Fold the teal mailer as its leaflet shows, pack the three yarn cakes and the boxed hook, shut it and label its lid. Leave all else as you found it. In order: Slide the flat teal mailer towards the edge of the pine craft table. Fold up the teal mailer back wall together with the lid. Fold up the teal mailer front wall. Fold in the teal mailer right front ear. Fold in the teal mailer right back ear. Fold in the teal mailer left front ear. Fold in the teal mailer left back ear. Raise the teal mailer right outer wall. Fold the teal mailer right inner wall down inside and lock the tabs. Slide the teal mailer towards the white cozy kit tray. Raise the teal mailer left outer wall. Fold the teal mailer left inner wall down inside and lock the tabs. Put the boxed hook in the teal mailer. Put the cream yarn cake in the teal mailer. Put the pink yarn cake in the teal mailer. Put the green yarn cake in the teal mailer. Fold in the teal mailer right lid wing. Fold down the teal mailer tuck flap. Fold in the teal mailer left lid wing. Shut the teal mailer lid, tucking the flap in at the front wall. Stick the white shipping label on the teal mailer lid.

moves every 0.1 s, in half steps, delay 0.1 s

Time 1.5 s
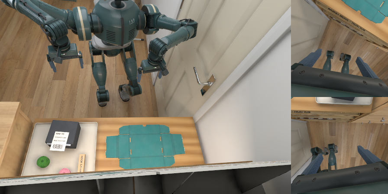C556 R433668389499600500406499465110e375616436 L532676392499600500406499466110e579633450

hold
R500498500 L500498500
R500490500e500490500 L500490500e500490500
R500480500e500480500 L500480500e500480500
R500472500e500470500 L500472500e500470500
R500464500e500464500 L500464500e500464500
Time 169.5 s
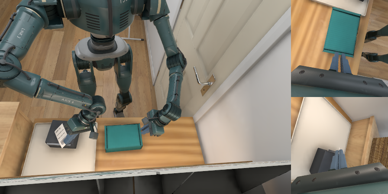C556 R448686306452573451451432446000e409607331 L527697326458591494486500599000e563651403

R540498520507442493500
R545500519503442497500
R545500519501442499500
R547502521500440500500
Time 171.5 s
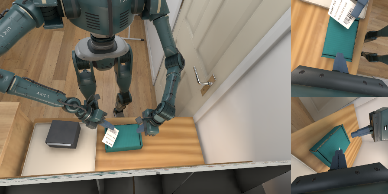C556 R493693327580560494560420492000e391616336 L520695326462592495487500599000e559651400

R521518518496448476500 L460492497500502492500
R511510511497468486500 L475494497
hold
hold
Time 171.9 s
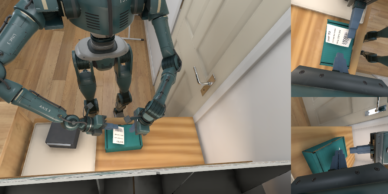C556 R497696329585549518548413510000e394623337 L513694325466594496488500599000e556651398

hold
R503504503501500496500 L484506499500498506500
R504508504501500493500 L469512497499498510500
R503510506501500493500 L462514499499498510500
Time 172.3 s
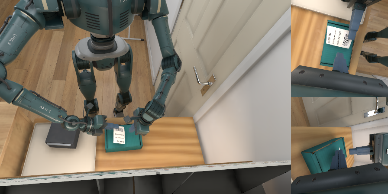C556 R497696330586547518546412510000e393625338 L511695325464593495487500599000e555652398

R501510504501500493500 L463514497499498513500
R501512504 L467520496499498513500
R501512504501500496500 L473524496499498513500
L484522499
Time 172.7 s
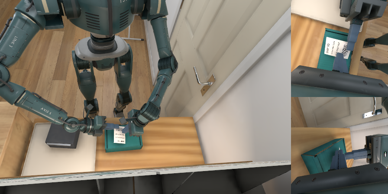C556 R498699331588543519542410509000e393630340 L503699324456589494486500599000e551654399

R501502501 L494518500
L500514500
L501516501
L501514501500500500500
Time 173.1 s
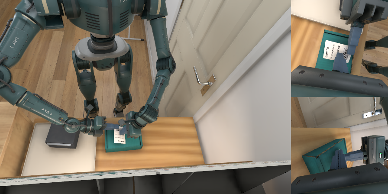C556 R498700331588543519542410509000e393630340 L502702324453588493486500599000e550655399

hold
hold
R501494501500500497514
hold
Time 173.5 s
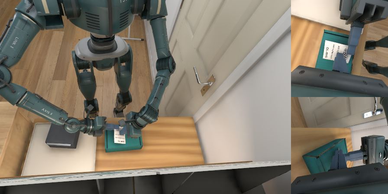C556 R498700331588543519543410508000e393630340 L502702324453588493486500599000e550655400

R497500500499500499500
hold
hold
R499502499
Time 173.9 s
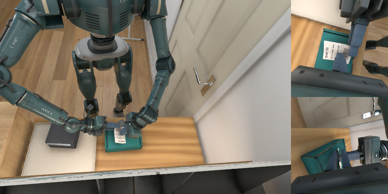C556 R498699331589542519541409509014e393630340 L502703324453588493486500599000e550656400

R494500503
R489500509
R482500513
R480500514
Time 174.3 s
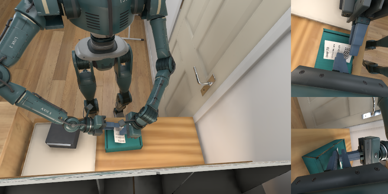C556 R497699332589542519541409509014e391630341 L502703324453588493486500599000e550656400

R480500511499498504500
R477500506499498510500
R475498497497498517500
R473498490495498525500
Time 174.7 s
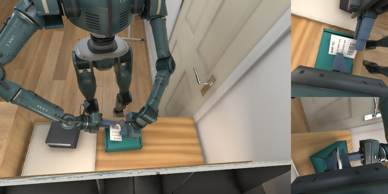C556 R492699334586547519546412510014e388625340 L502703324453588493486500599000e550656400

R476500482493498530500
R480504478495498531500
R486508480495500525500
R493512490
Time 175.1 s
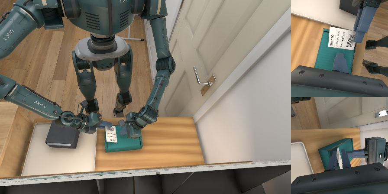C556 R487699330574565517563424515014e395610334 L502703324453588493486500599000e550656400

R499514499
R500516500
R500512500
hold
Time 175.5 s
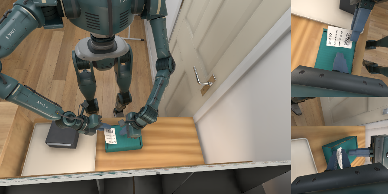C556 R487701330573567517565425515014e395612334 L502703324453588493486500599000e550656400

hold
hold
R501500501503500486500 L513482490501500490500
R503494503505500472500 L528462483503500480500
